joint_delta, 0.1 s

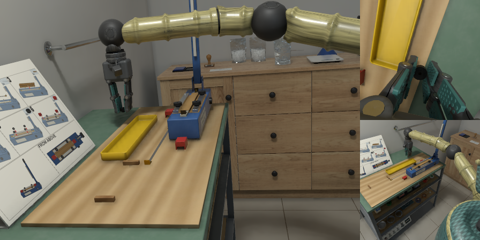R joints 106 12 67 41 115 90 -80, 1017 -119 74, 0 0 -100, 96 27 0, 21. Torso joints 423. Base. Camera 331 888 353, 42 -87 -28, -91 -41 -10

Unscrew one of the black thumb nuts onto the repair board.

R484506497515492476508492 B500500500
